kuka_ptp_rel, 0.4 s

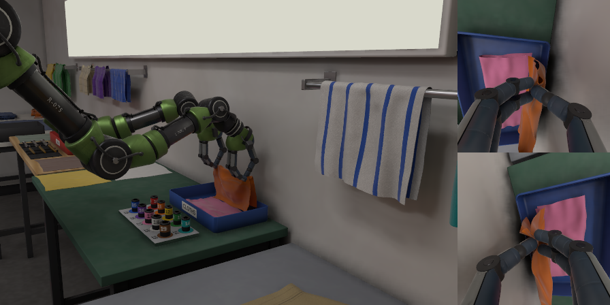R joints -7 33 79 -12 -63 -166, 757 -163 138, 17 -2 -98, -98 12 -17, 0, tips 0 -4 142, 12 9 145, -12 12 144. L joints -20 38 70 -17 -61 -159, 756 20 139, 17 0 -99, 99 0 17, 0, tips 0 5 143, 12 -8 145, -12 -7 145. Torso joints 647. Base. Camera 27 -1212 487, 53 82 -21, 84 -54 0

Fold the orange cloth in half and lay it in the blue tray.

R: PTP_REL {A1 0.05, A2 1.51, A3 1.80, A4 0.14, A5 -2.47, A6 -0.72}
L: PTP_REL {A1 0.08, A2 1.43, A3 1.86, A4 0.27, A5 -2.45, A6 -1.03}
